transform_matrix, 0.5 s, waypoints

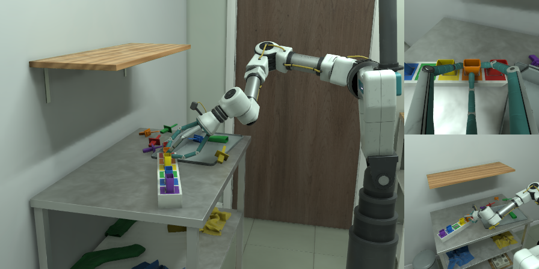R 710 74 73, 74 23 -63, -4 -92 -39, 31, tips 0 -27 199, 25 15 199, -8 5 195. Base. Camera 292 1532 567, 20 -94 -27, -98 -21 1
matrix: 0.674 -0.038 0.737 0.710 -0.308 -0.922 0.235 0.074 0.671 -0.386 -0.633 0.073; gripper: 0.031; thumb: 0.000 -0.027 0.199; index: 0.025 0.015 0.199; middle: -0.008 0.005 0.195
base: 0.000 0.000 0.000

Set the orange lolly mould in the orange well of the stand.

matrix: 0.680 -0.032 0.733 0.710 -0.302 -0.923 0.239 0.073 0.668 -0.384 -0.637 0.076; gripper: 0.039; thumb: 0.000 -0.031 0.199; index: 0.028 0.017 0.199; middle: -0.012 0.007 0.195
